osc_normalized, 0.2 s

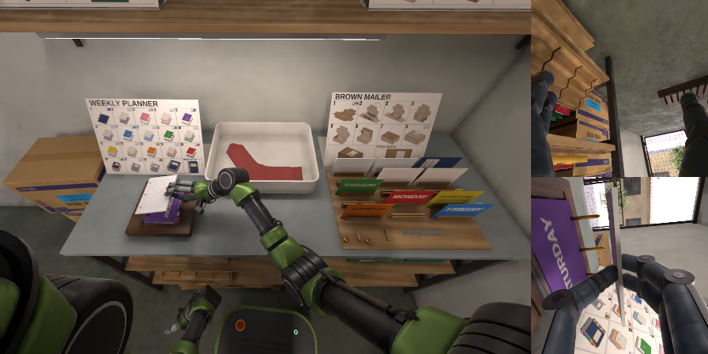R 469 365 915, -9 100 -3, 0 3 100, 0, tips 0 -8 144, 12 7 146, -12 6 146. L 159 366 460, 9 49 -87, -89 44 16, 126, tips 0 75 145, 12 -74 147, -12 -74 147. Base. Head 6 53. Camera 106 9 1522, 60 6 -80, 10 -100 0

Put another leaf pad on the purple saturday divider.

[-0.005, 0.001, -0.054, -0.012, -0.029, -0.015, 1.00, 0.000, 0.000, 0.000, 0.000, 0.000, 0.000, 0.000, 0.000, 0.000, 0.000, 0.000, 0.000, 0.000, 0.000, 0.000, -1.00, 0.000, 0.000, 0.000, 0.000, 0.000, 0.000, 0.000, 0.000, 0.000, 0.000, 0.000, 0.000, 0.000, 0.000]
